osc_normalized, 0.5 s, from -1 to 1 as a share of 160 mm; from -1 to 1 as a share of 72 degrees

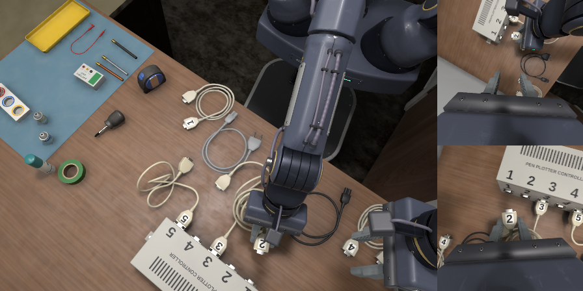R 686 12 83, 46 7 -88, 17 -99 1, 30. L 661 141 257, 20 -20 -96, -97 -20 -17, 43. Camera 762 -58 771, -31 -15 -94, -43 90 0

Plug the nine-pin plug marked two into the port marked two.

[0.125, -0.109, -0.203, 0.010, 0.030, -0.257, 0.62, 0.007, 0.087, 0.143, -0.015, 0.011, 0.162, 0.21]
